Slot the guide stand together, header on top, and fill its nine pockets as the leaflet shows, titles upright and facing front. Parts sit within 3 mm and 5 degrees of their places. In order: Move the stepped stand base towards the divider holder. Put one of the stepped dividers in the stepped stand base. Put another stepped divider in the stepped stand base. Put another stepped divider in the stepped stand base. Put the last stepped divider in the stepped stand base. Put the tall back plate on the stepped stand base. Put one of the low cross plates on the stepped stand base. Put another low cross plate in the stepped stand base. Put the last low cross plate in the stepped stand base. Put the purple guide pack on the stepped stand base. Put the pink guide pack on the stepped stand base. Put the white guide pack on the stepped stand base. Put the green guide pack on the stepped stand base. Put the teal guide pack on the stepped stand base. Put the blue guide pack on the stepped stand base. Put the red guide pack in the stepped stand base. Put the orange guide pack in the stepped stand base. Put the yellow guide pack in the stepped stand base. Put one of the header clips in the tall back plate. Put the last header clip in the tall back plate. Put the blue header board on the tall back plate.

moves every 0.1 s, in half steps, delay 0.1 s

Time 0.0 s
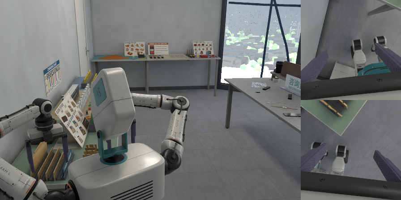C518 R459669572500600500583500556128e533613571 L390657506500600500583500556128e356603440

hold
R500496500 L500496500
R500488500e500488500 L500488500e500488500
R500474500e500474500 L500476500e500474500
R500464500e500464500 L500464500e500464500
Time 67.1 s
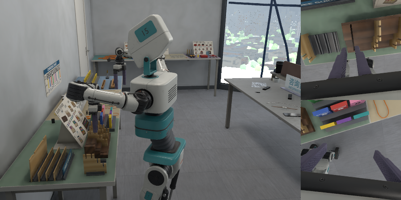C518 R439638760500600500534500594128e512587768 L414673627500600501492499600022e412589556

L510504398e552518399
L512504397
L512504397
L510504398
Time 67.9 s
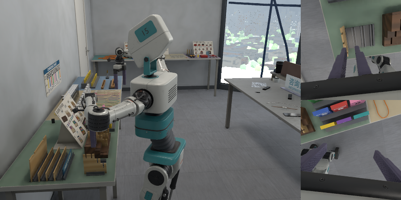C518 R439638760500600500534500594128e512587768 L420675585500600502492498600022e443608514

L500520483
L499514496
hold
L499502498
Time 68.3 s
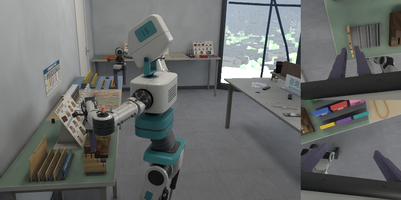C518 R439638760500600500534500594128e512587768 L420679581500600500492500600022e448612511

hold
L500500500
L500512500
L501532502498500501500
L501550502
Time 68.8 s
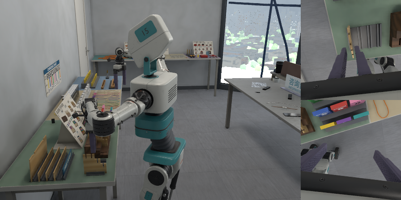C518 R439638760500600500534500594128e512587768 L420681581500600500492500600022e448612511

L501558502
L500552500
L500536500
L500518500
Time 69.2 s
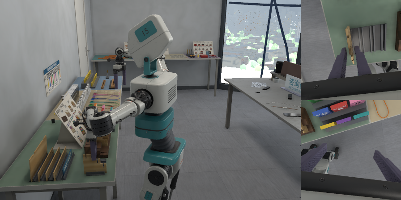C518 R439638760500600500534500594128e512587768 L420693581500600499492501600022e446612512

L500506500
hold
hold
L500500500501500502478
hold
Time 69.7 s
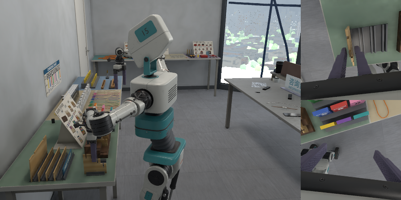C518 R439638760500600500534500594128e512587768 L420694581500600499492501600022e446612513

L500500500500500500500
hold
hold
hold
